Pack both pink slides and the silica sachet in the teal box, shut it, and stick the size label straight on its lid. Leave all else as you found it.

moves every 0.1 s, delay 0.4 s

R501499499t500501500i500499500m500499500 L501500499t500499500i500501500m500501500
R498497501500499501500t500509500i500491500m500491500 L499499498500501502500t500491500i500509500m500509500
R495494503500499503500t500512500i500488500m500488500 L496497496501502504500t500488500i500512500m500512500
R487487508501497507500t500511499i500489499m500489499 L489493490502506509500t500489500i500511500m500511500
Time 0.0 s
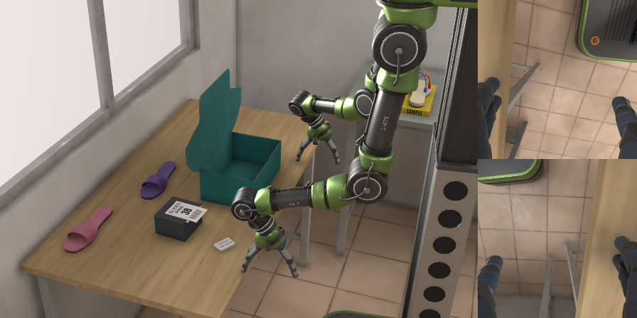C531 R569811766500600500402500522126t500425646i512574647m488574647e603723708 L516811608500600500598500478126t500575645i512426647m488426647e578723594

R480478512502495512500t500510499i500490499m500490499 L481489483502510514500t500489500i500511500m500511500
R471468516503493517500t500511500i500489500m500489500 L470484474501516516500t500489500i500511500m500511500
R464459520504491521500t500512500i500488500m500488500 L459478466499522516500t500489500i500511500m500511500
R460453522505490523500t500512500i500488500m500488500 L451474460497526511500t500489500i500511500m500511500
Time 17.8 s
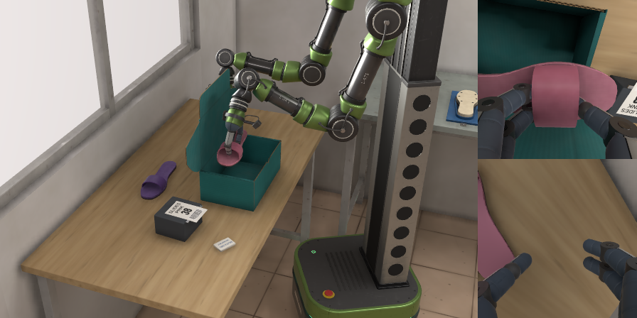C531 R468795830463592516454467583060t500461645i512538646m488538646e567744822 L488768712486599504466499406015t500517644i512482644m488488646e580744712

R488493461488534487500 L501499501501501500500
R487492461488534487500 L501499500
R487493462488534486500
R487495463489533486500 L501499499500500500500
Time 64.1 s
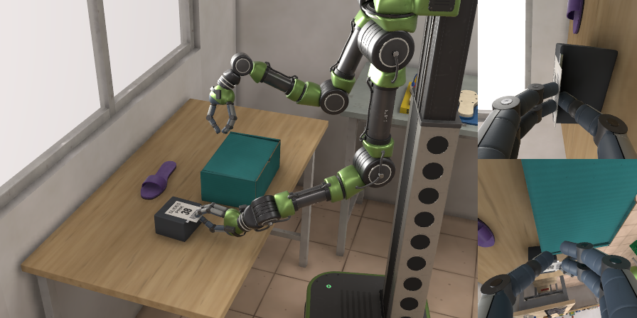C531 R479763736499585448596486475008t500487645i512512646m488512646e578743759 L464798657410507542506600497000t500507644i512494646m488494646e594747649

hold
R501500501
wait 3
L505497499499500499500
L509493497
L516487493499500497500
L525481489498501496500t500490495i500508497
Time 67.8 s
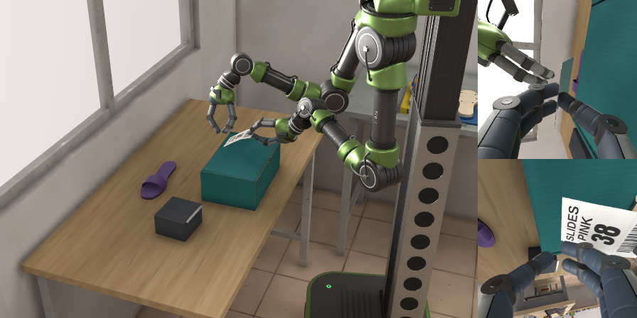C531 R479763737499585448596486475008t500487645i512512646m488512646e578743759 L507763729408524532523597492000t500507645i512495646m488494646e597747640

R508515497 L503528499497500489500
R510523497501500500500 L505529498495500486500
R511530497 L506525498494501484500
R510533497 L506520498495501484500
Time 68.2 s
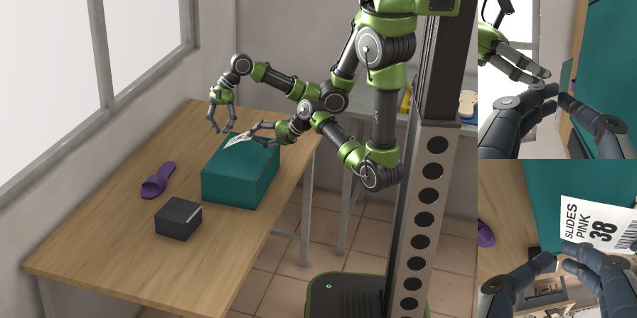C531 R479764737499585448596486475008t500487645i512512646m488512646e578743759 L507766729409525532524597492000t500507645i512495646m488494646e597747640

R508532498 L506513498496500487500
R506527498 L505508499497500491500
R503519499 L503504499498500495500
R502512499
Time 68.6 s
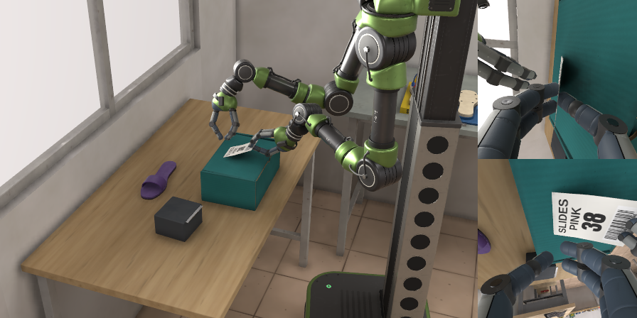C531 R482772736499586448596486475008t500487645i512512646m488512646e584745759 L508777729415543530540590486000t500507645i512495646m488494646e596747643

hold
hold
R501503500
Ri500500501
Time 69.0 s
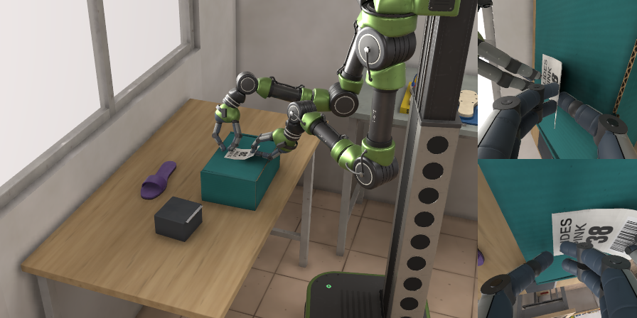C531 R484781735499586448596486475008t500487645i512512646m488512646e587746759 L509780728420552528549585483000t500507645i512495646m488494646e594747645

hold
L501499500t500493497i500506498m500505498
L501498500t500498499i500502499m500502499
L501497500t500501500i500499500m500499500
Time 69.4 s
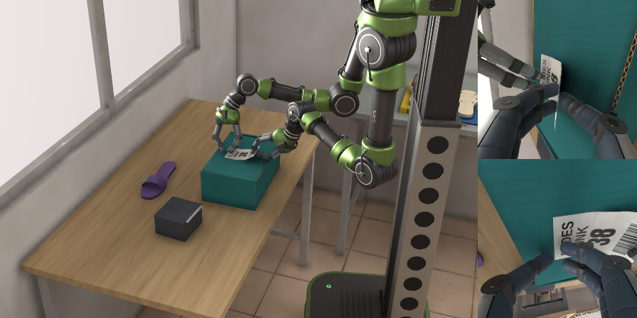C531 R484782735499586448596486475009t500487645i512512646m488512646e587746759 L509780728420553528550585483000t500507645i512495646m488494646e594747645

Lt500502500i500498500m500498500
Ri500500501 Lt500503500i500496500m500496500
Lt500504500i500495500m500495500
Ri500500502 Lt500508500i500492500m500493500
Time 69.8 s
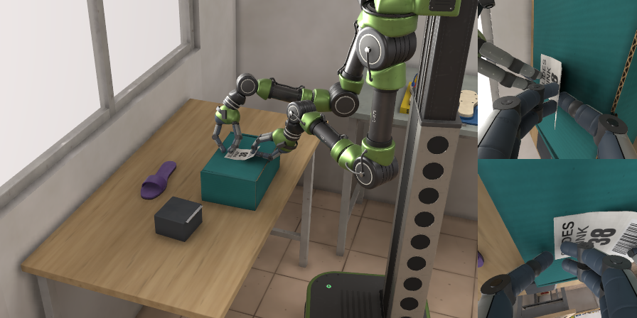C531 R484782735499586448596486475009t500487645i512512646m488512646e587746759 L509780728420553528550585483000t500508645i512494647m488494646e594747645

Lt500508500
Lt500507500m500496501
Lt500505500
hold
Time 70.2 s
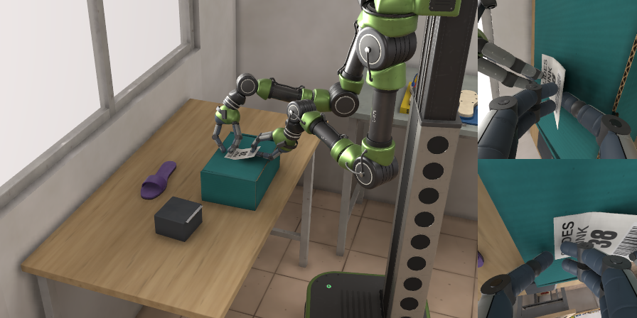C531 R484782735499586448596486475009t500487645i512512646m488512646e587746759 L509780728420553528550585483003t500511645i512491647m488491646e594747645

L502499499t500501500m500499500
Lt500499500
Lt500498500
Lt500498500
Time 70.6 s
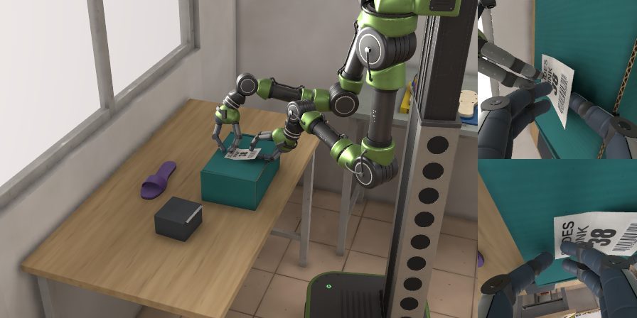C531 R484782735499586448596486475009t500487645i512512647m488512646e586746759 L509780728420553528550585483018t500520645i512485647m488485647e594747646

L502499499t500498500
Lt500498500
Ri500499500
Lt500498499
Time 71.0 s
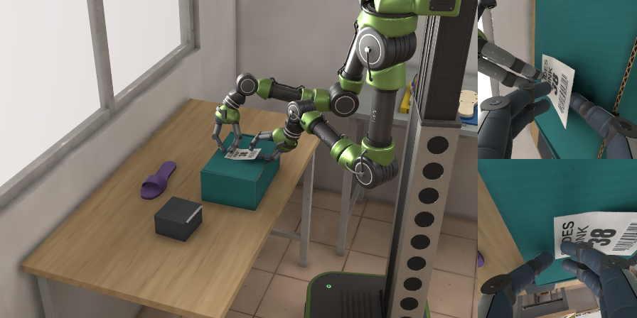C531 R484782735499586448596486475008t500487645i512512647m488512646e586746759 L509780728420553528550585483018t500520646i512485647m488484647e594747645

L502500500
hold
L502499499
hold
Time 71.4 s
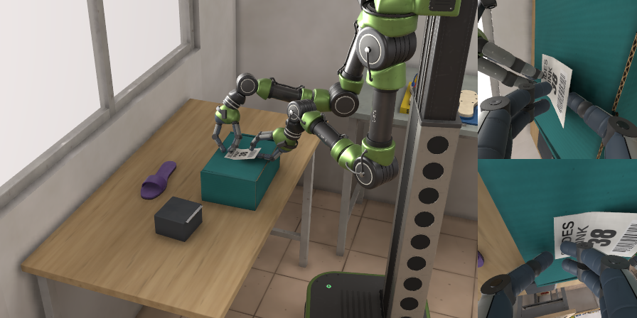C531 R484782735499586448596486475008t500487645i512512647m488512646e586746759 L510780728420553528550585483016t500518646i512485647m488484647e594747645

L502499499
hold
hold
hold
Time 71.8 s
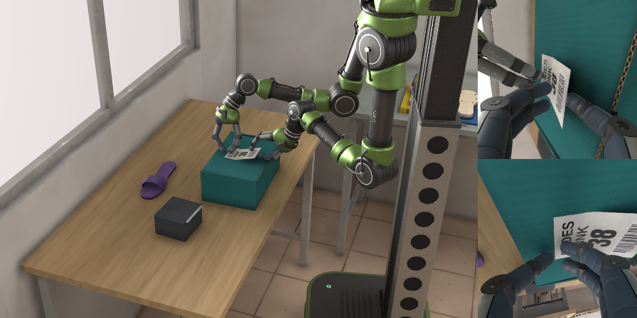C531 R484782735499586448596486475008t500487645i512512647m488512646e586746759 L510780728420553528550585483015t500517645i512485647m488484647e594747645

hold
L502499500
hold
L502499499t500500501
hold
L501499499
L501499500
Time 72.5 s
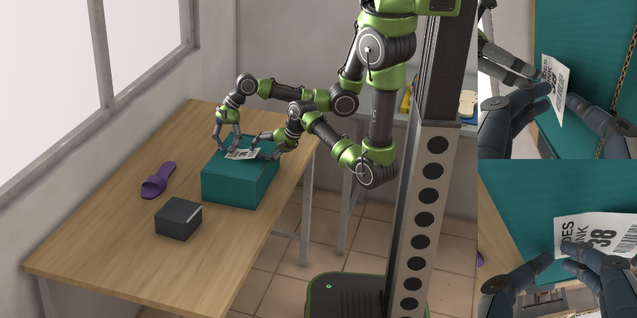C531 R484782735499586448596486475008t500487645i512512647m488512646e587746759 L510780728420553528550585483015t500517645i512485647m488484647e595747645

hold
Ri500500501
hold
hold
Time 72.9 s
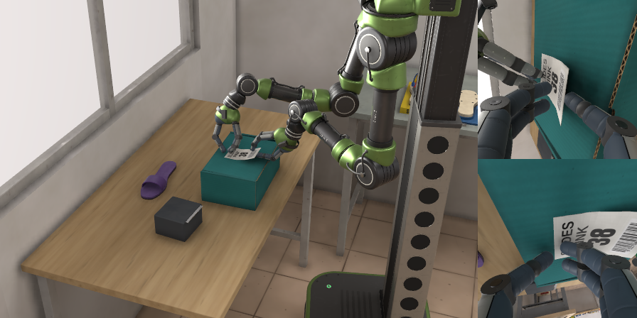C531 R484782735499586448596486475008t500487645i512512646m488512646e586746759 L510779728420553528550585483015t500517646i512485647m488484647e595747645

L506499498
L512498495t500503500i500496500m500496500
L521493488t500512500i500488500m500488500
R501502499 L527486480i500488500
R502499499 L529477469
R504494499 L526471462m500496500
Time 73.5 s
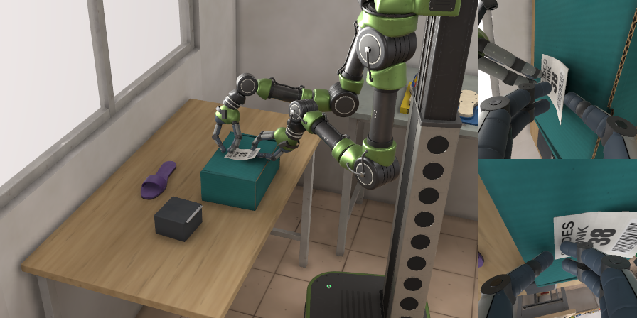C531 R484782735499586448596486475008t500487645i512512647m488512646e586746759 L512779728420553528550585483015t500517646i512485647m488484647e595747644

R512492496 L519473465
R521492493 L512479475
R526498491i500500499 L506488486
R525504492 L503495495
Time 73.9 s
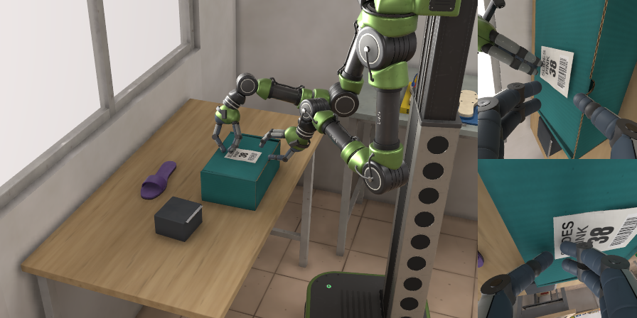C531 R484781735499586448596486475008t500487645i512512647m488512646e586746759 L520774720420553528550585483038t500528646i512473647m488473647e599746636

R516508495
R508509498
R502506499
hold
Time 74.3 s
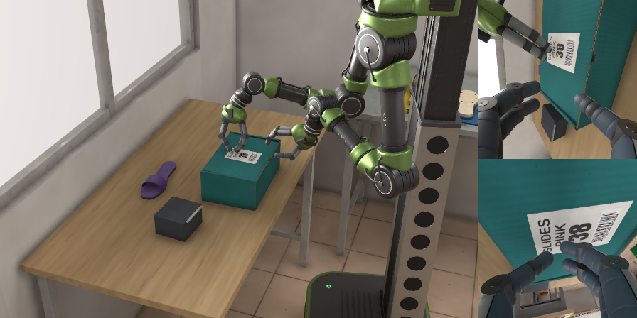C531 R491780733499586449596486475008t500487645i512512647m488512646e592747758 L524767711420553529550585483040t500529646i512472647m488472647e605744628

hold
R501498500
R503494499i500500501
R511492496
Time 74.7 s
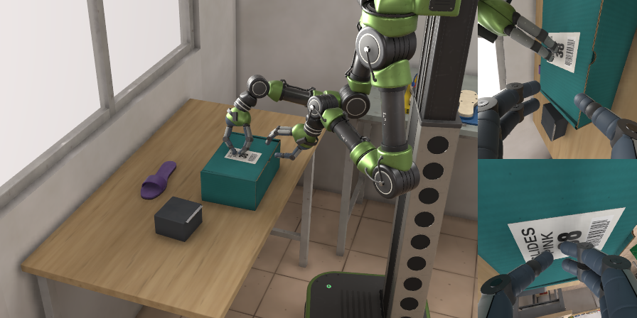C531 R494782732499586448596486475008t500487645i512512646m488512646e596747758 L524767711420553528550585483040t500529646i512472647m488472647e605744628

R521493493
R527499492
R525504492
R516508495
R508509497
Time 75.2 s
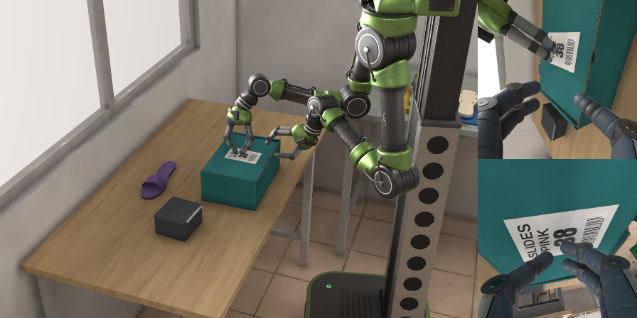C531 R496780731499586449596486475008t500487645i512512647m488512646e599747758 L524767711420553528550585483040t500529646i512472647m488472647e605744628

R502507499
hold
hold
R501498500
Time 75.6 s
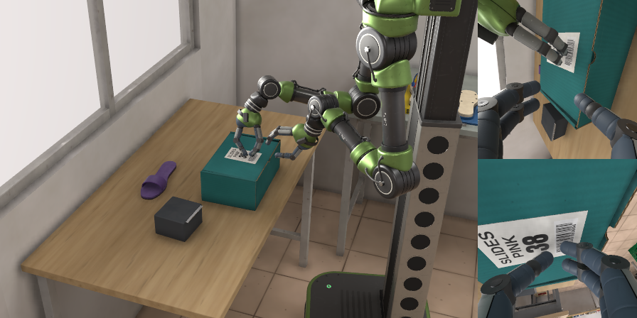C531 R503782729499586449596486475008t500487645i512512647m488512646e605747758 L524767711420553528550585483040t500529646i512472647m488472647e605744628

R501491501t500495500i500505500m500505500
R504477506t500487500i500516500m500513500
R508463514t500480500i500522500m500521500
R516453527t500479500i500521500m500521500
R523450540m500515500
R528453548
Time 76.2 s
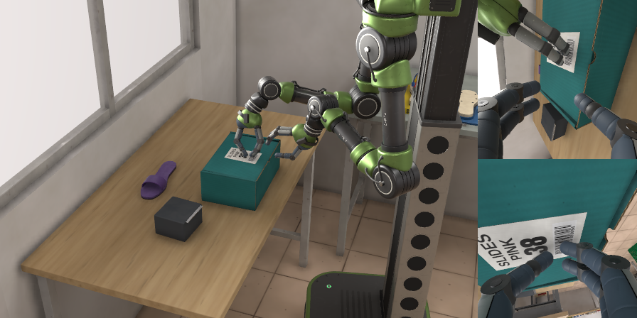C531 R503782729499586448596486475010t500486645i512513647m488513646e605748758 L524767711420553528550585483040t500529646i512472647m488472647e605744628

R529459550
R524470540
R516480528
R509490514
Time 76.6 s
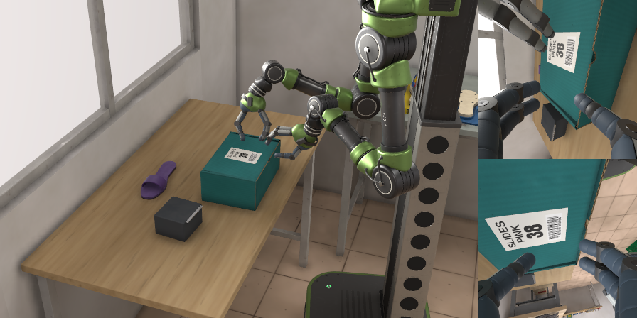C531 R507767737498586448596487474055t500463645i512535647m488535647e606747758 L524767711420553528550585483040t500529646i512472647m488472647e605744628

hold
hold
hold
hold
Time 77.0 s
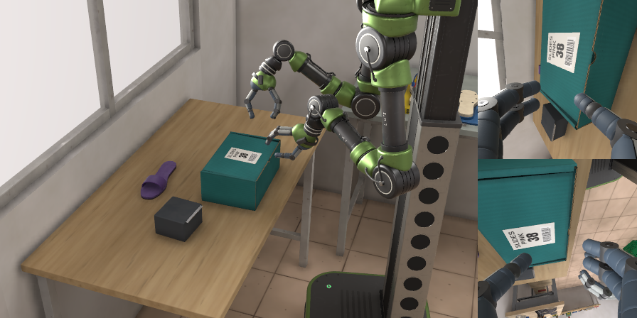C531 R516755752498586448596487475060t500461645i512538646m488538647e607747758 L524767711420553528550585483040t500529646i512472647m488472647e605744628

hold
hold
hold
hold
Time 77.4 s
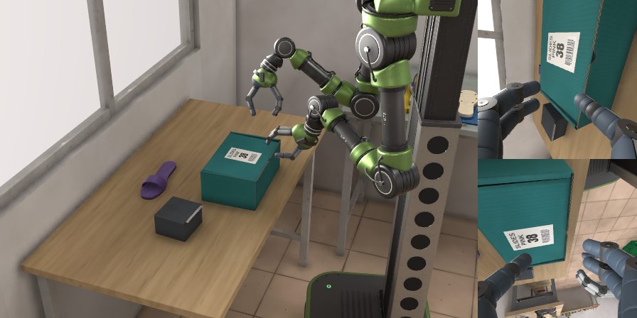C531 R517755753499586448596486475060t500461645i512538646m488538647e607747758 L524767711420553528550585483040t500529646i512472647m488472647e605744628

hold
R501499500
hold
hold
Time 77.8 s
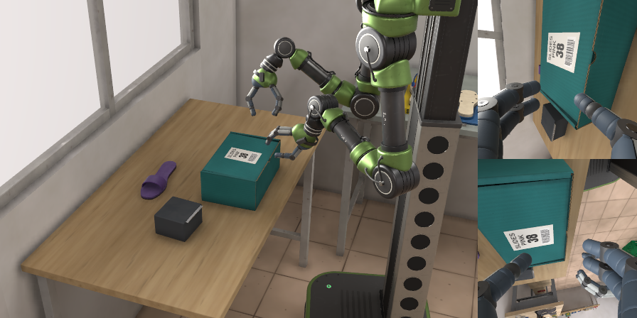C531 R517755753499586448596486475060t500461645i512538646m488538647e606747758 L524767711420553528550585483040t500529646i512472647m488472647e605744628

hold
hold
hold
hold
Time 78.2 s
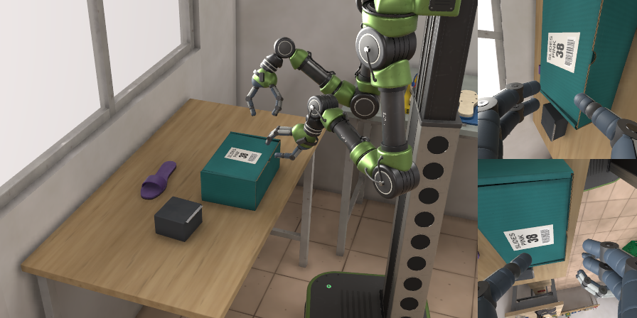C531 R517755753499586448596486475060t500461645i512538646m488538647e606747758 L524767711420553528550585483040t500529646i512472647m488472647e605744628

done
